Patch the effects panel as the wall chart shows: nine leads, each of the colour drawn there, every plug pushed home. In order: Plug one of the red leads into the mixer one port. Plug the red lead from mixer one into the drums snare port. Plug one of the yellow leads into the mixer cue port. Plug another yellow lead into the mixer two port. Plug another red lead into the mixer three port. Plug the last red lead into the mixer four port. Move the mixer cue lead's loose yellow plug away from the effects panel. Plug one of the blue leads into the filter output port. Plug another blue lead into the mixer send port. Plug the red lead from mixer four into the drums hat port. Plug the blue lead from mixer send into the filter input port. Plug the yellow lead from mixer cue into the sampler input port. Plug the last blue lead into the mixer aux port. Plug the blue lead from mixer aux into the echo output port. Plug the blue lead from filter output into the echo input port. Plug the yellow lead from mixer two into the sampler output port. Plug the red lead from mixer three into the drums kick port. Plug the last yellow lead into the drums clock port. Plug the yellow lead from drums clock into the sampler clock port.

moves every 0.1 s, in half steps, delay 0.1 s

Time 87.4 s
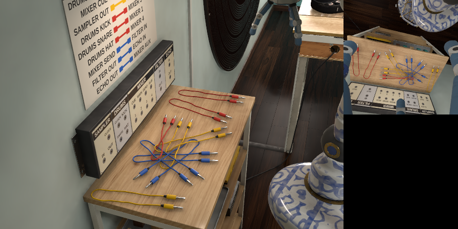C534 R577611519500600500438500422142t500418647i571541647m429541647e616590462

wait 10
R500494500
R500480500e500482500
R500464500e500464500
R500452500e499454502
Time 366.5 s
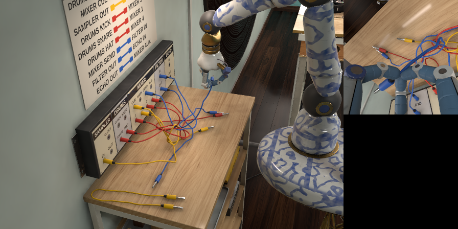C534 R526671551500599514401501490000t500490632i507504632m496503633e591577505

R461490544506418501500
R457494540505418503500
R451500534503418502500
R446506529502418504500
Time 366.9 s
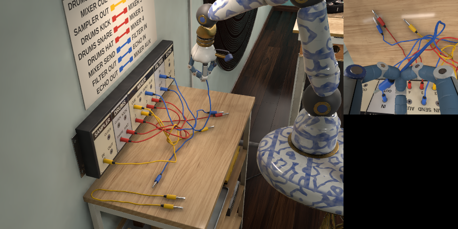C534 R518669560491599514423502436000t500490632i507504632m496503633e586579508

R444514521502428504500
R445520515502440504500
R448528507502460504500e458520517
R451534505501476503500e458520513
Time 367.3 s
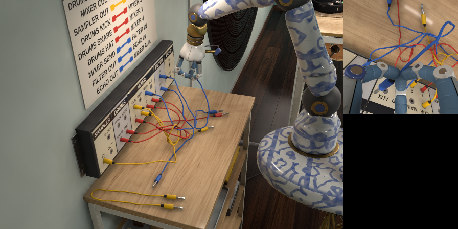C534 R506671565484598508465502406000t500490632i507504632m496502633e578582514

R457542499
R466548499
R477546501
R487538499
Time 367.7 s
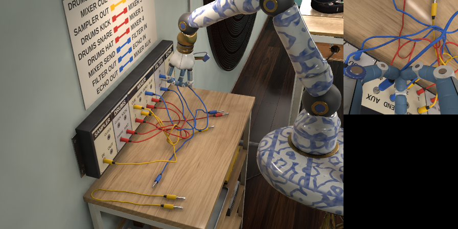C534 R497680565482598507475502403000t500490632i507504632m496502633e569587517

R494528499t500505497i493495495m509495493
R497518498t500503498i496497497m506496495
R498508499m505497496
hold
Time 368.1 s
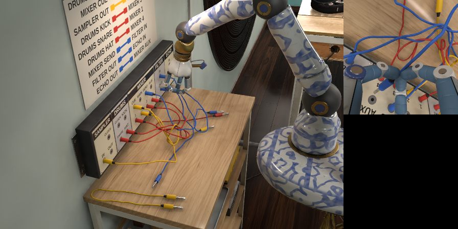C534 R495686565482598507475502403000t500490632i507504632m496502633e566589518

Ri497498498
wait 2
R497500501502498501500
R492500502502496501500
R485500503502494501500
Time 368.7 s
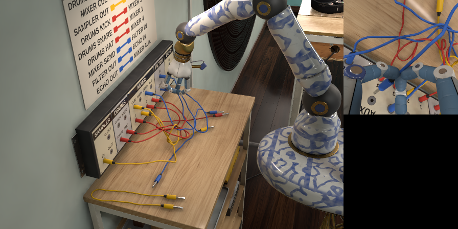C534 R495687565481598507475502403000t500489632i507505632m496503633e566589518

R479500504502494501500
R477500503502494501500
R478500506
R480498507
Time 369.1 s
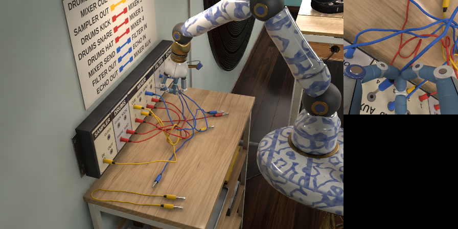C534 R491687566481598507479503402000t500489632i507505632m496503633e563591519

R482500508
R482500508501498503500
R480500507
R480500507501498503500
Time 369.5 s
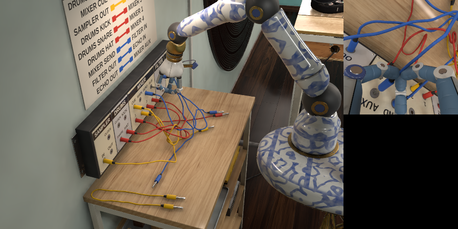C534 R487687567480598507480503402000t500489632i507505632m496503633e561593520

R477500508502498504500
R475498511t500504498i495497497m506496495
R473500510t500505497i495496496m507496494
R473500510i493495495m508495494
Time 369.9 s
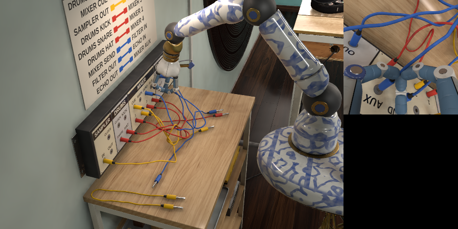C534 R483687568479597508481504402000t500490632i507505632m496503633e559595522

R471500511t500506496m508494493
R476500509i492494494m509493492
R477500508t500506496m509493492
Ri491495493
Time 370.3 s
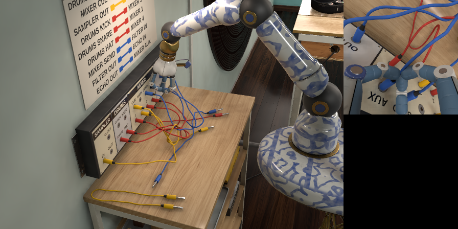C534 R480687570479597508481504402000t500490632i508504632m497504633e556597523

hold
Rt500504498i492496496m506493495
Rt500503499i495497497m504495496
R481500505500498500500m503495497
R487502502t500500499i498499499m500497498
R497502498t500496500i503502499m493501499
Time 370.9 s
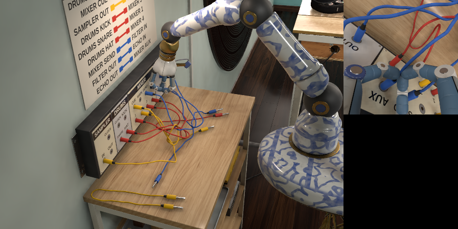C534 R480686570478597508481504402001t500490632i509505632m498505633e556597523

R499502497t500493501i506504501m488504500
R499500497i507504501m488504500
R506494497t500495501i505503501
R512486495t500498500i502501500
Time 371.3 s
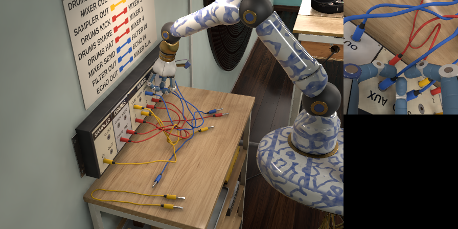C534 R480687569478597508482504402015t500484632i514508632m488507632e557596523

R514480496m499501501
R515478495500502500500t500501500
R527474492499514497500
R541470489499528497500
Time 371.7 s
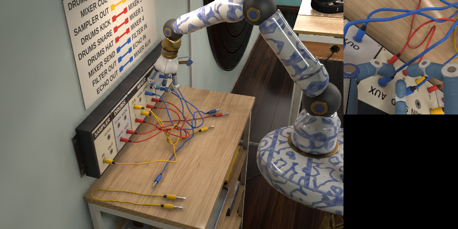C534 R483683569478597508481504402020t500482632i516509633m484509633e560594521

R554476487498550496500
R559486490496572495500
R560496495494588494500e507488460
R560504500494598494500
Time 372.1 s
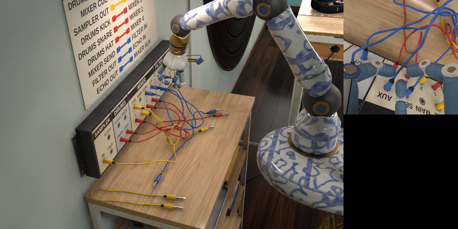C534 R493679567484598513450503414020t500482633i516509633m485509633e565589515

R562510505492602493500
R560514511491604495500
R558518515492602498500
R555522517494602499500
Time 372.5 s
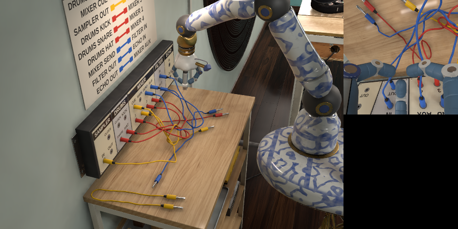C534 R506680568497599514405502468020t500482633i516509633m485509633e565588510

R554526522493602501500
R552528525492602502500
R549530528493602505500e478514510
R548534529494602506500e476516509
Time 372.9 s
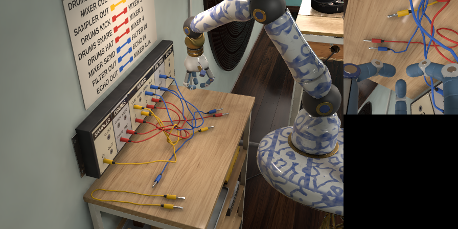C534 R517686572505600508408501539020t500482633i516509633m485509633e562590511

R543536529496602507500
R541536530499600506500
R534534529499590506500
R526530524499578506500
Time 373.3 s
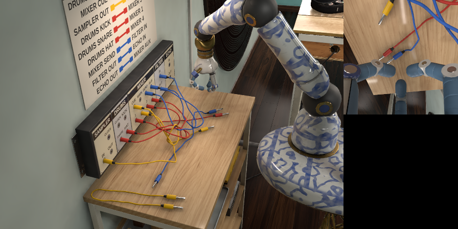C534 R526693578503600501458501591020t500482633i516509633m485509633e558593513

R515522513500556504500
R508516507501536503500
R503506502502516501500
R502502501
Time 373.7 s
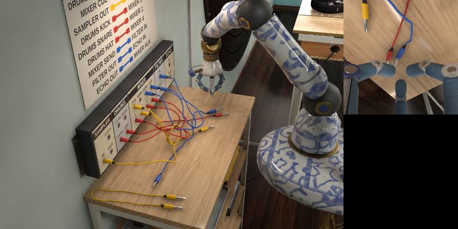C534 R529698581500600499500501600020t500482633i516509633m485509633e555596515

hold
hold
R496512502500496500500t500497500i503501500m497501500
R491528504500494500500
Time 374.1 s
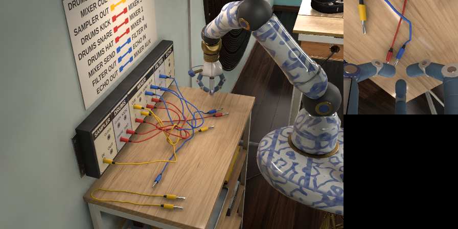C534 R529699581500600500502500600020t500482633i516509633m484509633e555596515

R485552505500488500500t500497500i502501500
R481568505500484500500
R482576508502482501500
R483576506502484501500e468542523
